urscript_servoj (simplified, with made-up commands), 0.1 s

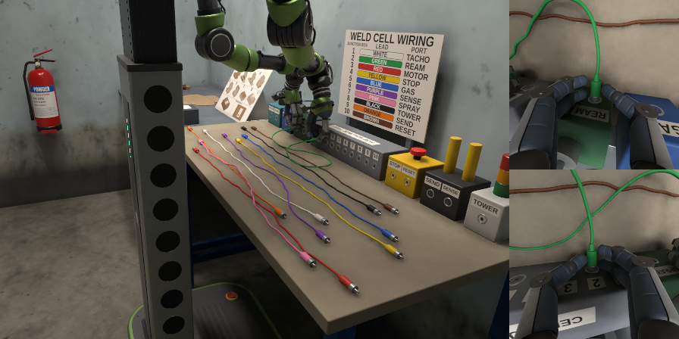R joints -44 28 44 -22 -91 -48, 464 124 52, -2 21 -98, -9 97 21, 15, tips 0 -19 144, 12 14 146, -12 13 146. L joints 6 1 82 -28 -81 -94, 462 287 52, -1 -21 -98, 3 98 -21, 19, tips 0 19 145, 12 -18 146, -12 -18 146. Torso joints 813. Base. Camera -262 -988 436, 38 85 -37, 92 -40 2
right: servoj([-0.7677, 0.4968, 0.7725, -0.3772, -1.5883, -0.8359])
right: rq_move(225)
right: set_thumb([0.000, -0.019, 0.144])
right: set_index([0.012, 0.014, 0.146])
right: set_middle([-0.012, 0.013, 0.146])
left: servoj([0.1120, 0.0231, 1.4377, -0.4888, -1.4077, -1.6446])
left: rq_move(216)
left: set_thumb([0.000, 0.019, 0.145])
left: set_index([0.012, -0.018, 0.146])
left: set_middle([-0.012, -0.018, 0.146])
set_torso([0.813])
set_base([0.000, 0.000, 0.0000])

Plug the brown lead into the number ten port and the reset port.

right: servoj([-0.7638, 0.4071, 0.9962, -0.3705, -1.7266, -0.8532])
right: rq_move(224)
right: set_thumb([0.000, -0.018, 0.144])
right: set_index([0.012, 0.015, 0.146])
right: set_middle([-0.012, 0.015, 0.146])
left: servoj([0.1181, -0.0112, 1.5506, -0.4936, -1.4951, -1.6481])
left: rq_move(213)
left: set_thumb([0.000, 0.020, 0.145])
